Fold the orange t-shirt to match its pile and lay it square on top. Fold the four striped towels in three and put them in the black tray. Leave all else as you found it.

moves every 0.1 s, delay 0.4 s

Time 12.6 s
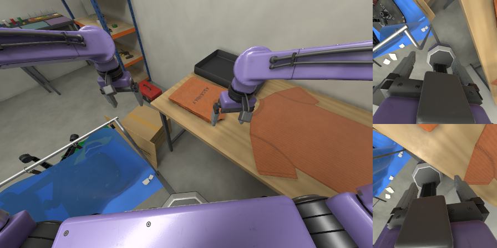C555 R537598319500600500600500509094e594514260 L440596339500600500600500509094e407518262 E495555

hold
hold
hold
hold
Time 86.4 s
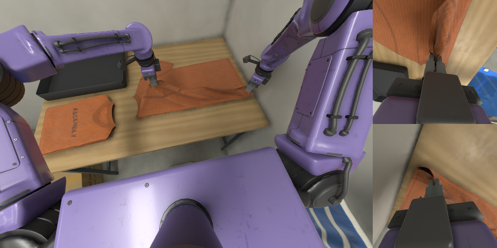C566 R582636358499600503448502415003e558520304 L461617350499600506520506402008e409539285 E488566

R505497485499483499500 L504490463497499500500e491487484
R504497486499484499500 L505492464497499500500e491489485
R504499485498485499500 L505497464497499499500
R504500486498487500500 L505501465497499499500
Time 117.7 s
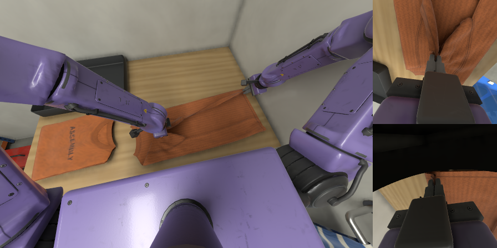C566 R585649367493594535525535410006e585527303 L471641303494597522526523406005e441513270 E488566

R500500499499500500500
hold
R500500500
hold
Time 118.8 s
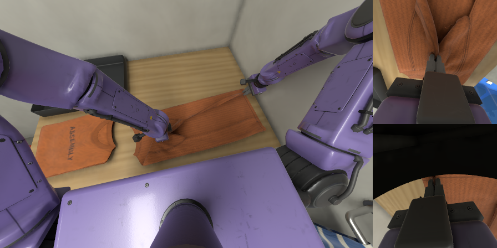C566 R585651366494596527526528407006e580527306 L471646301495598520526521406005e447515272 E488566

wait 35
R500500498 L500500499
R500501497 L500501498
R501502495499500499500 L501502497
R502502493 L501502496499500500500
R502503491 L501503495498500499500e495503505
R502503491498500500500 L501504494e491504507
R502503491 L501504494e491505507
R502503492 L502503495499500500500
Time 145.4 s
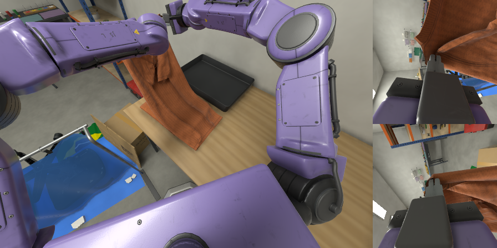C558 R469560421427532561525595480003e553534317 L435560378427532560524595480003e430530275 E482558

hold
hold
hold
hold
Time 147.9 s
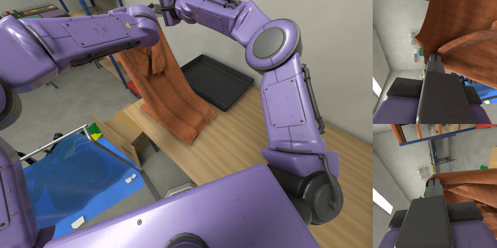C558 R461552427425523562518597485003e545540320 L428552383425523562518597485003e429530276 E482558

R499498501
hold
hold
hold
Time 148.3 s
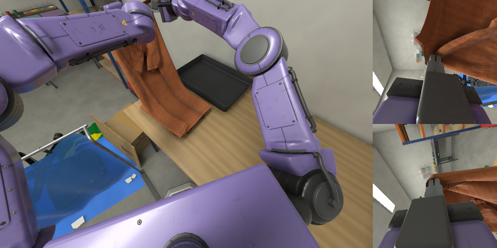C558 R459549428424521562516598487003e541543321 L426550385425521562516598487003e429531276 E482558

hold
hold
hold
R500499499 L500499499
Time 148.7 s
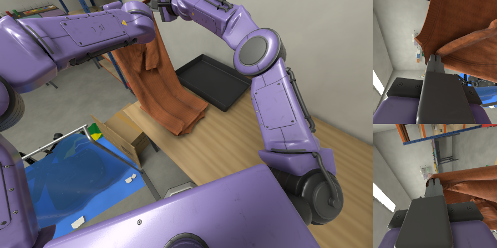C558 R459549428424520562516598487003e541543321 L426549385425521562516598487003e429531276 E482558

hold
hold
R500499500
hold
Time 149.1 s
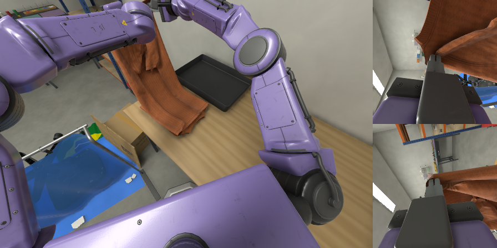C558 R459549428424521562516598487003e541543321 L426549385425521562516598487003e429531276 E482558

hold
hold
hold
hold
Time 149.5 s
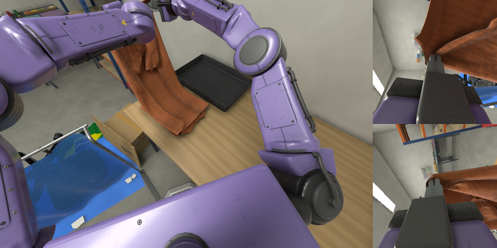C558 R459549428424521562516598487003e541543321 L426549385425521562516598487003e429531276 E482558

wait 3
R500506499500500499500 L499507499499500499500
R500514499499500499500 L499514499
R500525499498500498500 L499525499498500498500
R499533499497500497500 L499532499498500497500
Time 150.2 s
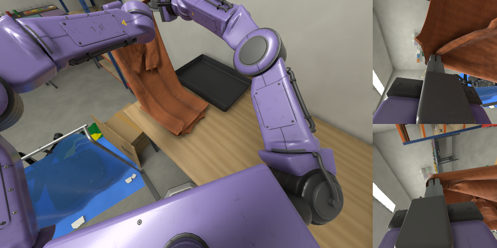C558 R459549428424521562516598487003e541543321 L426549385425521562516598487003e428531276 E482558

R500539500497500496500 L499539499497499496500e495510506
R500542499496500495500 L500542498496499495500e494512507
R500542499496500495500 L500541498496500495500e495512507
R501539498496500495500 L501538498496500495500e496511506
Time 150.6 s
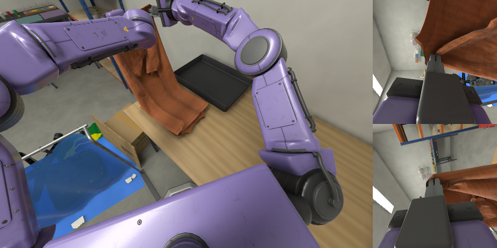C558 R459555428425523562518597485003e542544321 L425556384425523562518597485003e428532277 E482558

R503534496496500495500 L503533496496500496500
R507529493497500496500 L507529493496500496500
R516525487497500497500 L516525487497500497500
R525522480498500497500 L524522480498500498500
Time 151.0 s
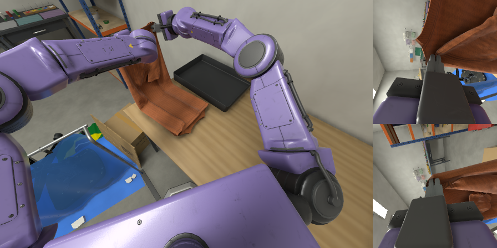C558 R459573428427531560524595480003e543547323 L425573384427531560524595480003e426537279 E482558

R531519474498500498500 L532520474498500498500e508495499
R534519470498500498500 L535519471498500498500e509495498
R533520471498500498500 L534520471498499497500e511496499
R531522473498500498500 L530522474498499498500
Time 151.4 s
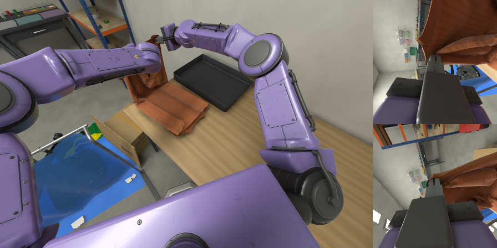C558 R464583424428537559529593477003e550545323 L431583380428537559528593476003e427537280 E482558

R528523476 L528523476
R527524477 L527524477
R527524478 L527524478e517502502
R527524478 L526524478e517504503
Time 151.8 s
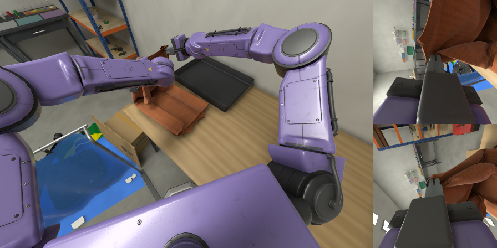C558 R475589415429539559530592475003e563542322 L441590371429540558531592475003e429536280 E482558

R526526479 L526525478e519505503
R525526479 L525526479e521506503
R524527480 L525527480e518510505
R524527480 L524527480e512517509
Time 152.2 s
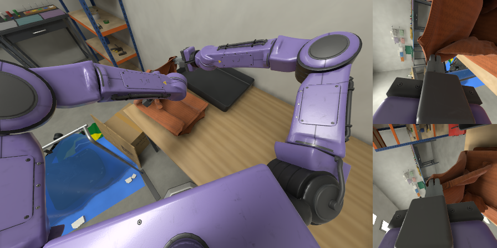C558 R485598406430540559531592474003e578545320 L452598362429541558531591474003e436535280 E482558

R523528481 L523527481e506524512
R522529482 L521529482e504529513
R520530483 L520530483501500501500e505533513
R519532484501499501500 L520531484e506535512
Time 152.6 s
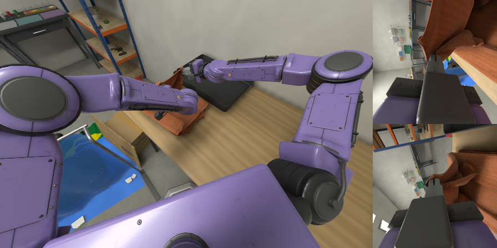C558 R495608398430540559531591474003e591552317 L461608354429540558531591474003e443538281 E482558

R519533484 L520532484501500501500e507538511
R519533485501500501500 L519533485e508539509
R517530486501500501500 L517531486501501501500e508538507
R515528488501500501500 L514528488e506532504
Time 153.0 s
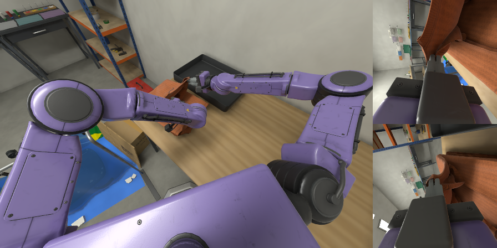C558 R503619391430540558531591474003e601562313 L470619348429540558531592475003e446548286 E482558

R511522491 L510522491e506527503
R508516494 L507516494e505520502
R504508497 L504509496500500500500e503512501
hold
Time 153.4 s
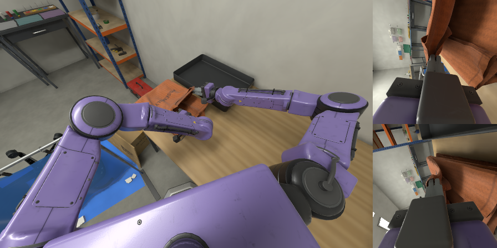C558 R510632385429538559530592476003e610578306 L477632342429538559529592475003e449565290 E482558

R500501499
hold
hold
hold
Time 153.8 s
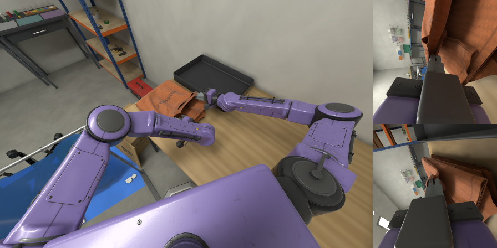C558 R512637384429538559529593476003e611582304 L479637340428538559529593476003e450571290 E482558

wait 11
R501501499 L501501499
R502503498 L502503498
R504505496 L504506496
R506507494 L506507494
R508509493 L507509493e505510500
R508511492 L508510493e502515501
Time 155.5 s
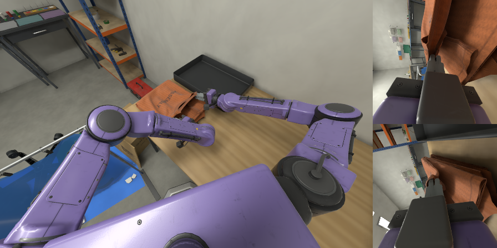C558 R513638384429538559529592476003e612583303 L479638340429538559529592476003e450571290 E482558

R508510493e504507493 L508510493500500499500e500518500
R507509494e504504493 L507508494e500516500
R505507495499500499500e502502495 L505506495e500513500
R504506496e502504496 L504506496e501511499
